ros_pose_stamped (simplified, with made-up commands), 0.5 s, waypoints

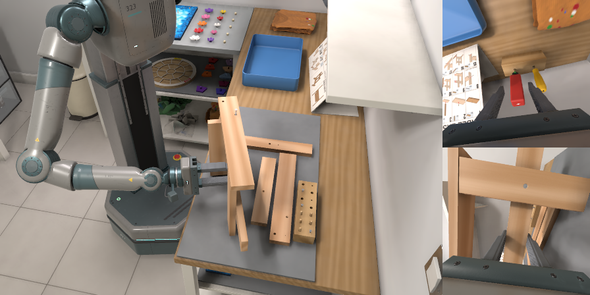R 620 -102 931, 66 75 0, 0 0 -100, 50. L 304 933 1012, 51 24 -82, -42 91 0, 66. Base. Camera 1126 -690 1818, -49 51 -71, 73 69 -1
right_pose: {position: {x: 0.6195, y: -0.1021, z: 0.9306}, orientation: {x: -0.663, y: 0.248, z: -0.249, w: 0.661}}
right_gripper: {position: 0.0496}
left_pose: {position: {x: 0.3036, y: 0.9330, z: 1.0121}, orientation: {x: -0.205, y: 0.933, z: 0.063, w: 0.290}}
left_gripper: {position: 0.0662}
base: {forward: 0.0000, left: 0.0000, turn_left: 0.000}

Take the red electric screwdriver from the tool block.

right_pose: {position: {x: 0.6196, y: -0.1020, z: 0.9308}, orientation: {x: -0.663, y: 0.248, z: -0.249, w: 0.661}}
right_gripper: {position: 0.0395}
left_pose: {position: {x: 0.3655, y: 0.9595, z: 0.9185}, orientation: {x: -0.205, y: 0.935, z: 0.064, w: 0.283}}
